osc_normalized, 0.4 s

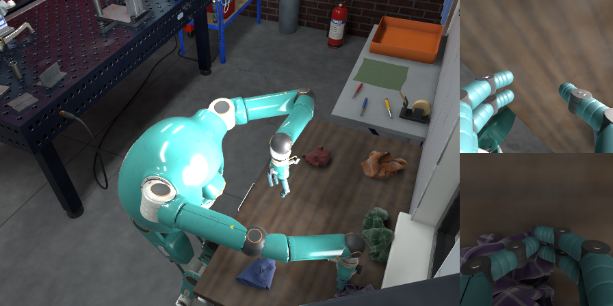R 678 -103 796, 1 1 -100, 0 100 1, 0, tips 0 -5 141, 12 6 143, -12 8 144. L 366 107 925, 0 0 -100, 76 -65 0, 49, tips 0 34 145, 12 -33 147, -12 -33 147. Base. Camera 658 -836 2078, -33 63 -70, 91 42 -4

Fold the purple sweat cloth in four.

[-0.006, 0.001, 0.016, 0.000, 0.000, 0.000, 0.99, 0.000, 0.009, -0.007, 0.000, -0.014, -0.001, 0.000, -0.010, -0.006, 0.000, 0.000, 0.000, 0.000, 0.000, 0.000, 0.21, 0.000, 0.000, 0.000, 0.000, 0.000, 0.000, 0.000, 0.000, 0.000, 0.000, 0.000, 0.000]
